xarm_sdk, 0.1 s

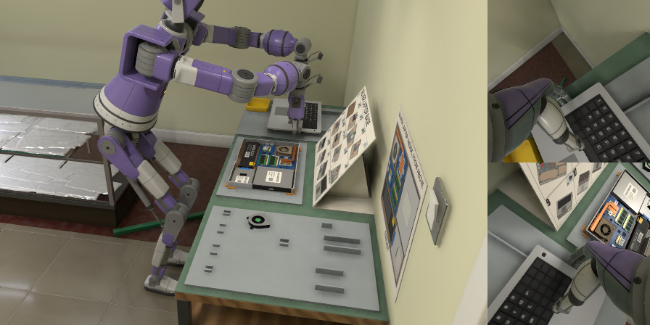R 564 96 861, -1 60 -80, 0 -80 -60, 79, tips 15 -3 124, 24 91 126, 6 91 125, -10 40 66. L 560 364 862, 0 -59 -80, 1 -80 59, 80, tips 15 3 124, 24 -93 126, 6 -92 125, -10 -40 67. Base. Camera 607 -1606 1654, -13 85 -51, 99 17 2
right.set_servo_cartesian([564.0, 95.7, 860.9, -143.4, 0.6, 0.6])
right.set_gripper_position(700)
right.move_thumb(15.3, -2.8, 124.3)
right.move_index(23.5, 91.3, 125.5)
right.move_middle(6.0, 91.3, 124.9)
right.move_ring(-10.0, 40.2, 66.0)
left.set_servo_cartesian([560.5, 363.9, 861.7, 143.5, 0.4, 0.7])
left.set_gripper_position(707)
left.move_thumb(15.3, 2.5, 123.9)
left.move_index(23.7, -92.6, 126.0)
left.move_middle(6.4, -92.2, 125.3)
left.move_ring(-9.9, -40.3, 66.6)
base.move(0.0, 0.0, 0.0)

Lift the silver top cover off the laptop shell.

right.set_servo_cartesian([563.9, 90.8, 870.4, -142.8, 0.6, 0.7])
right.set_gripper_position(676)
right.move_thumb(15.1, -1.9, 124.1)
right.move_index(23.6, 89.0, 125.5)
right.move_middle(6.0, 89.0, 124.9)
right.move_ring(-10.1, 40.2, 66.7)
left.set_servo_cartesian([560.7, 368.6, 872.3, 143.1, 0.2, 0.7])
left.set_gripper_position(672)
left.move_thumb(15.3, 2.4, 123.9)
left.move_index(23.5, -88.6, 126.4)
left.move_middle(6.4, -89.4, 125.3)
left.move_ring(-9.8, -40.1, 66.3)
base.move(-0.1, -0.2, 0.0)
